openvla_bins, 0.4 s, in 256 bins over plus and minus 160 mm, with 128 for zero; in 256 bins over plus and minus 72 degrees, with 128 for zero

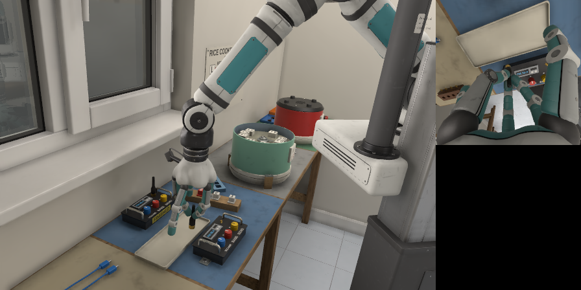R -63 167 849, -7 93 37, 99 12 -11, 4, tips 0 -9 147, 89 -29 145, 6 9 148, -7 9 147, -89 -29 145. Base. Camera 579, 7 -93 -37

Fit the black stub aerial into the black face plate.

173 120 169 128 133 130 0 128 128 128 128 128 128 128 128 128 128 128 128 128 128 128 128 128 128
